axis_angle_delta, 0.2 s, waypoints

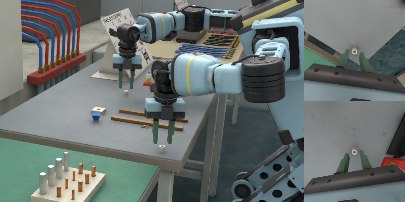R 610 -25 40, 0 0 -100, -94 -35 0, 32. L 342 432 39, 0 0 -100, -91 -41 0, 32. Base. Camera 68 1643 581, 24 -92 -32, -96 -27 6

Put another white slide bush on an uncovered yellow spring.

right position: 0.0 0.0 -0.3
left position: 0.0 0.0 0.0; rotation: 0.75 0.52 0.40 0.1
base: 0.0 0.0 0.0
